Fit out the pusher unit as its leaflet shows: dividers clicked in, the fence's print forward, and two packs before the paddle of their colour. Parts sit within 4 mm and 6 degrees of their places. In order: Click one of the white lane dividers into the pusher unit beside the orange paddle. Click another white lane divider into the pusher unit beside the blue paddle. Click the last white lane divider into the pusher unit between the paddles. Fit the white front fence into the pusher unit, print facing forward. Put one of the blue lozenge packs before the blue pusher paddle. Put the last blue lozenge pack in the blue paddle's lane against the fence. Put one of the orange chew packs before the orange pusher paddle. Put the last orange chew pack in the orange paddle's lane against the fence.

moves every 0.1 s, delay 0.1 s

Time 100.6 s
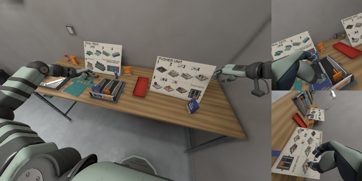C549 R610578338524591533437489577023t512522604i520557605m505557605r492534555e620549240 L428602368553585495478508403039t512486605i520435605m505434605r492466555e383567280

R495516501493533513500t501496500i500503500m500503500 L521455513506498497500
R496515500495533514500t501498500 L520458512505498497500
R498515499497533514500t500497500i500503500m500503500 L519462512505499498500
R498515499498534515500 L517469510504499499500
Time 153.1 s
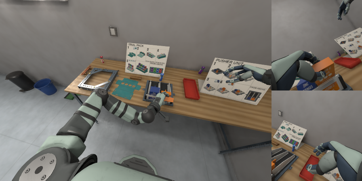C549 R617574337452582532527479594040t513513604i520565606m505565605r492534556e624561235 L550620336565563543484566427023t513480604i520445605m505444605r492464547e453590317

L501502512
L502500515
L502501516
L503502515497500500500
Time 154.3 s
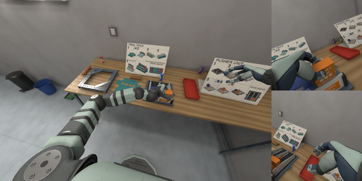C549 R618574337452582532527479594040t513513604i520565606m505565605r492534556e624561236 L555623354558581511479529407023t514480604i520445605m505445605r492464547e449599315

L501500510480500505500
L499500505487500504500
L499499501494500502500
hold
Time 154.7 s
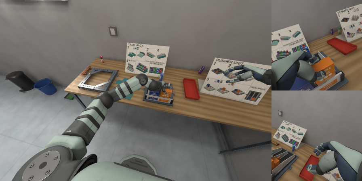C549 R617574337452582532527479594040t513513604i520565606m505565605r492534556e623561235 L555624357553585491478503403023t514480604i520445605m505444605r492464547e459595315

hold
hold
L499499499499500501500
L500500499498500502500
L500501499
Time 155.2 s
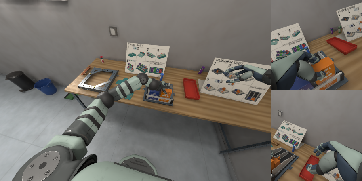C549 R617574337452582532527479594040t513513604i520565606m505565605r492534556e624561235 L555624357552585490478501402023t513480604i520445605m505444605r492464547e460594315

L499502499499501501500t501486497i498507498m500506498
L499501499499501501500t500495499i499502499m500502499
Lt500501500i501500500m500499500
Li501500500
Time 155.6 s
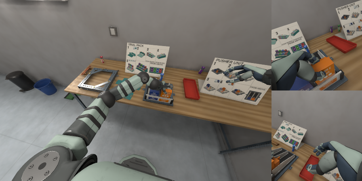C549 R617574337452582532527479594040t513513604i520565606m505565605r492534556e624561235 L556625358550586488477499403024t513480605i520444605m505444606r492464547e462593315

Lt500501500i500499500
Lt500501500m500499500
Lt500503500i500497500m500497500
Lt500506500i500493500m500492500r500501502
Li500492500r500501504
Lt500503500i500495500r500501505
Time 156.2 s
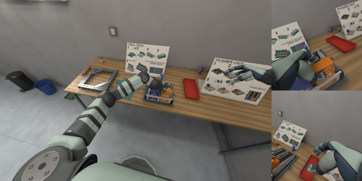C549 R617574337452582532527479594040t513513604i520565606m505565605r492534556e624561235 L556625357550586487477499403032t513484605i520439605m505439606r492465548e462593315

Lm500499500r500501505
Lr500501504
L498498499
L498492498
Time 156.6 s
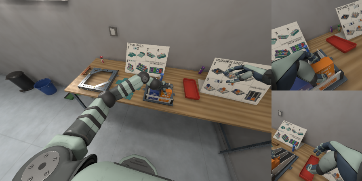C549 R617574337452582532527479594040t513513604i520565606m505565605r492534556e624561235 L556625357550586487477499403040t513487605i520435605m505434606r492466554e462593315

L498486497r500500501
L499483495
L500483492e506495500
L501488485
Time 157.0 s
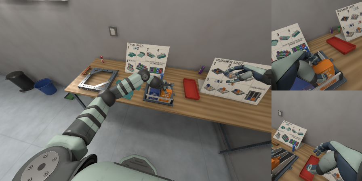C549 R617574337452582532527479594040t513513604i520565606m505565605r492534556e624561235 L556620357550586487477499403040t513487605i520435605m505435606r492467555e462590316

L501497479
L500505485
L499511494
L498513499
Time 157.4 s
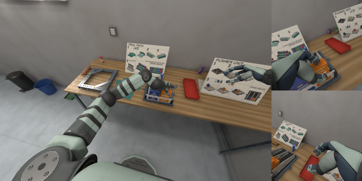C549 R617574337452582532527479594040t513513604i520565606m505565605r492534556e623561235 L557618350550586488477499403040t513487605i520435605m506435606r492467555e463592316

L498515499m500500499
L498514499
L499513499
L499507499m499500500
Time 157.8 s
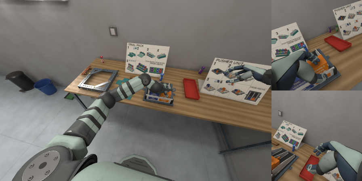C549 R617574337452582532527479594040t513513604i520565606m505565605r492534556e624561235 L556624350550586487477499403040t513487605i520435605m506435605r492467555e461595315

hold
L498502499m499500501
hold
L498499499
L498484499m499500501e505495501
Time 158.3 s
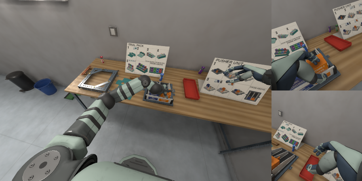C549 R617574337452582532527479594040t513513604i520565606m505565605r492534556e624561236 L557626351550586488477500403040t513487605i520435605m506435604r492467555e461596315

L498465498500500500500e507483504
L495448498502502500500e503460509
L490439498504503502500e498442510
L479438498505504503500e486437508
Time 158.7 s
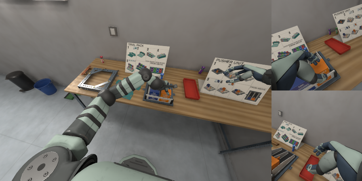C549 R617574337452582532527479594040t513513604i520565606m505565605r492534556e623561235 L556613350550586488476501403040t513487605i520435605m505435605r492467555e462587317

L468443497506505504500m501500500e473440503
L457450498508505505500e462444498
L449458498509506505500e453451493
L444467498509507505500e445459487
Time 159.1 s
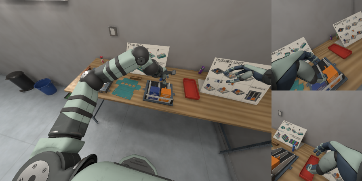C549 R617574337452582532527479594040t513513604i520565606m505565605r492534556e623560235 L540587350543590495468510406040t513487605i520435605m506435605r492467555e445556318

L441473498510508505500e443474484
L438479497511508505500
L437484497511508505500
L437488498511509505500
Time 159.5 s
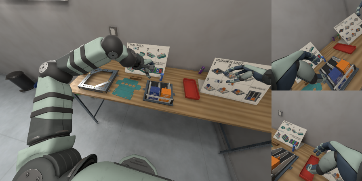C549 R618574337452582532527479594040t513513604i520565606m505565605r492534556e624561235 L518577350537593504458520411040t513487605i520435605m506435605r492467555e426549312

L435490498512509505500e445515473
L435492497513508504500e447520468
L434494497513508503500e450522462
L434496497512508503500
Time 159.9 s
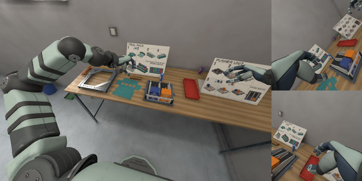C549 R618574337452582532527479594040t513513604i520565606m505565605r492534556e624561235 L487573349532593519445534424040t513487605i520435605m506435605r492467555e396557295

L434498497512508503500
L434499497512508503500
L435500497512508502500
L434501498511507501500
